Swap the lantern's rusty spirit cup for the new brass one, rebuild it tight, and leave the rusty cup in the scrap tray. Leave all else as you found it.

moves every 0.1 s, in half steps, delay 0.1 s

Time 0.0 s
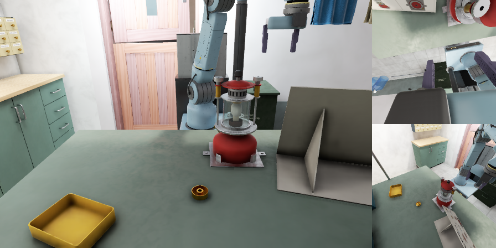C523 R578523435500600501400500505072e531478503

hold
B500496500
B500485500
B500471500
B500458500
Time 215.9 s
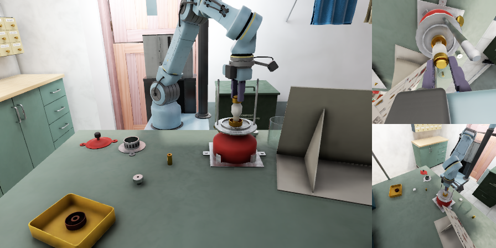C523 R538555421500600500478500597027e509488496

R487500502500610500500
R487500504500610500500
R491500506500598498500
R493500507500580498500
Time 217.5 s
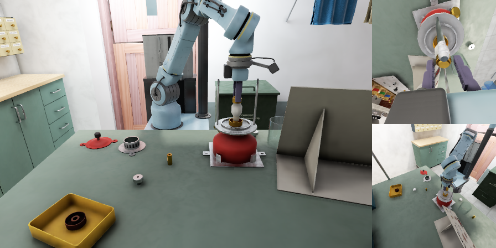C523 R537555419500600500494500600036e509488496

R515498509500392500500
R512500512500390500500
R510500514500390502500
R507500516498388502500
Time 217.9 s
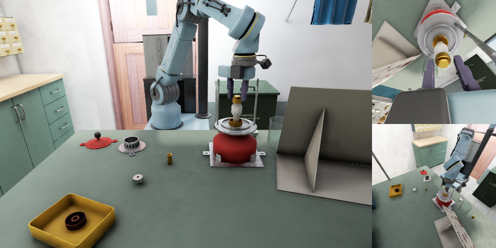C523 R540555421500600500422500562036e505487494

R503500515498390500500
R499500516500390500500
R497500516500392502500
R495500515500392502500
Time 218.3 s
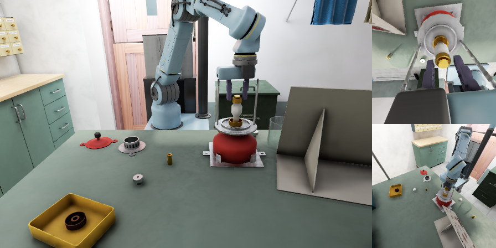C523 R541555424500600500402500482036e500485494

R492500513500394502500e484494507
R488500510500396500500
R486500510500398500500
R485500505500398500500
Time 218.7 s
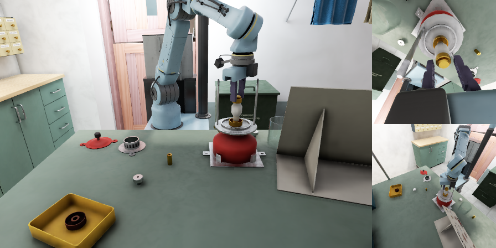C523 R540555427500600500445500416036e496484495

R485500503498400500500
R486500500498398500500
R487500496500398502500
R487500494500398502500
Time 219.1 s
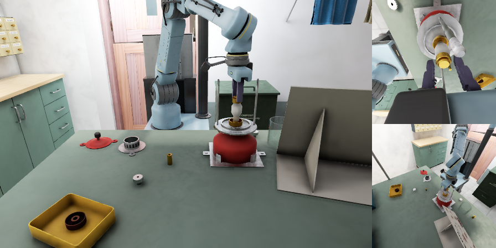C523 R536555428500600500519500402036e491483495

R490500490500398500500
R492498488500402500500
R496500487500410500500
R497500491500432500481
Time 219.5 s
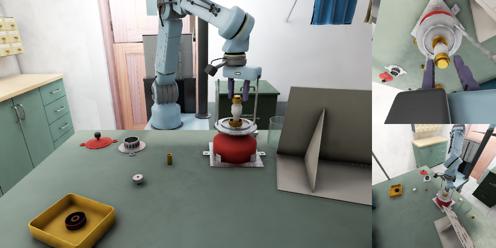C523 R534555426500600500582500443036e488484492

R501502496500488500500
R504500503500546500500
R507500507500582500500
R508500510500598500500
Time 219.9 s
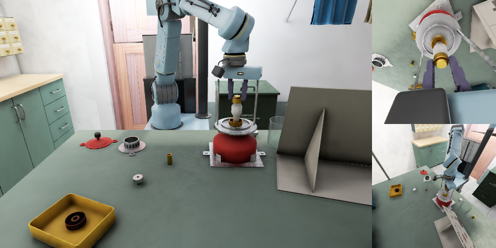C523 R534555425500600500588500453027e488484491

R511500508500602498500
R511500506500602498500
R513500504500602498500
R514500500500602498500
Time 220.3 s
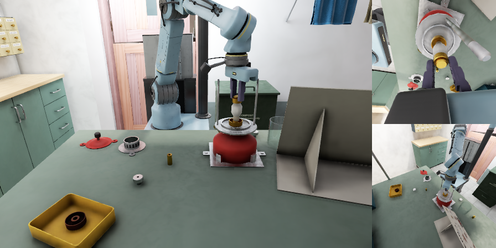C523 R536555427500600500533500406027e491484493

R513500498500600498500e525502509
R513500496500602498500
R511500494500600500500
R510498492500602498500
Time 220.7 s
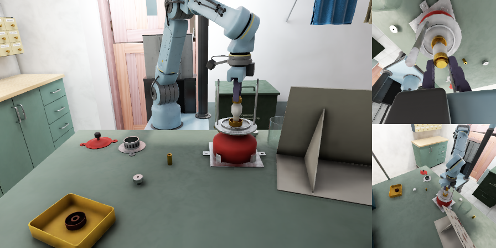C523 R538555427500600500457500410027e495484495

R508498489500606498500
R506498489502608498500
R504498489502604498500
R502498486500606498500
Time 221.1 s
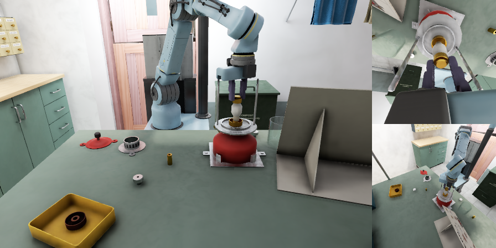C523 R540555425499600500406499467027e500485495

R498498487500608498500
R496498487500610498500
R494498489500610498500
R492498490500612498500
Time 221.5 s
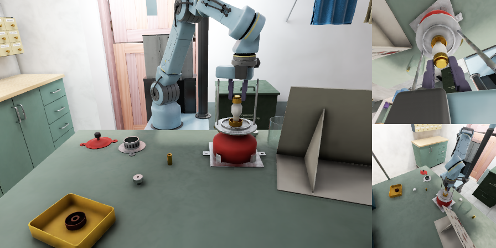C523 R540555422499600500412499547027e504487494

R489500492500610498500
R487500494500612498500e522504512
R486500498500612500500
R488500500500614500500
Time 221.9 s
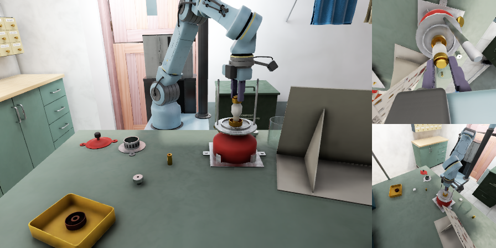C523 R538555420500600500475500597027e508488496

R487500504500612498500
R487500504500610500500
R491502506502602500500
R493502507500582500500
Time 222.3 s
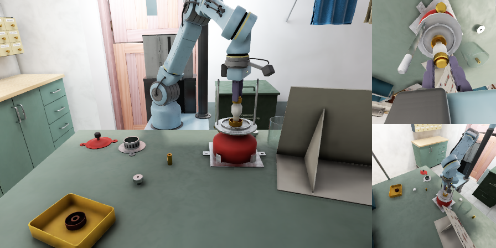C523 R535555421500600500556500583027e512488499

R495502505500550500500
R500500502500520500500
hold
hold
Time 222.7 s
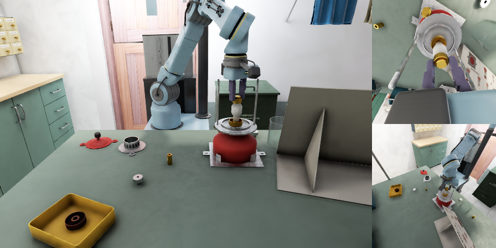C523 R534555422500600500584500555027e515489501

R500500498500502500510
R500500498500502500509
hold
hold
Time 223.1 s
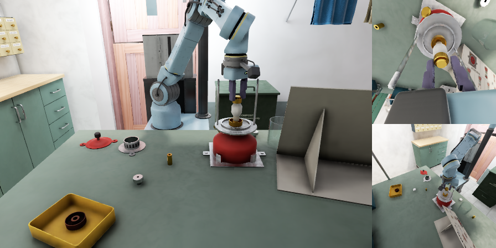C523 R534555422500600500584500554035e515489501

R498496500
R494484497
R496470499500498500500
R503456509500496500500
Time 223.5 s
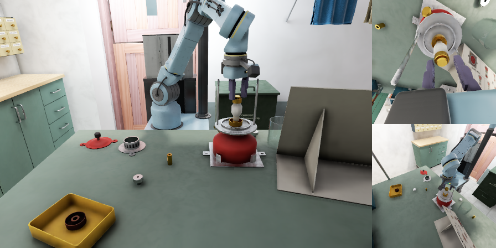C523 R534553422500600500584500554036e514489500

R518454524500490500500
R535468543500482500500
R557492555500472500477
R579512557500460500500
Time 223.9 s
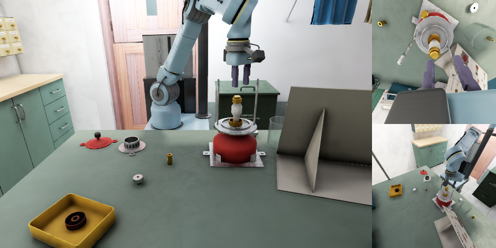C523 R538545427500600500580500560036e512486505

R596534544500454500500
R596556517500454500500
R594572497500456500500
R589580479500460500500
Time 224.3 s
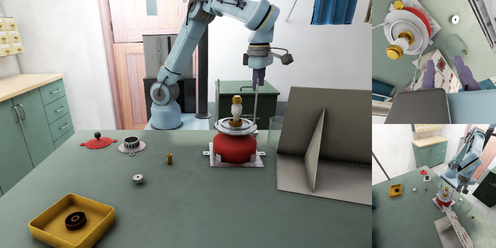C523 R557551436500600500556500583036e518488507

R578578473500464500500
R564572473500470498500
R546560480498478498500
R523544488
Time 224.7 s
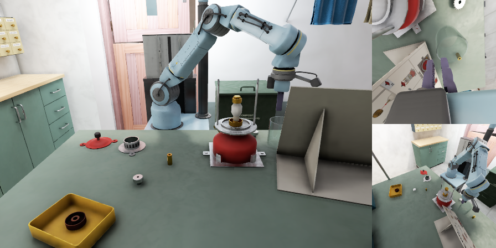C523 R574569431500600501531500595013e531500498

R507526497500498500500
hold
hold
R498500500
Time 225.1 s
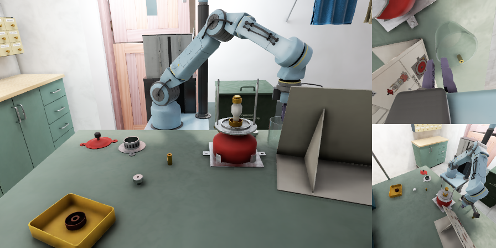C523 R577575429500600500527500596013e534503496

hold
R500504500
R500512500
R502524500
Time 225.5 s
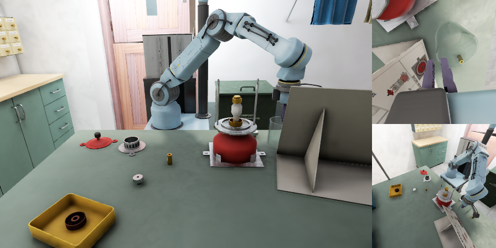C523 R577576429500600500527500596013e533503496

R502538500
R502542502
R501532504
R503518507
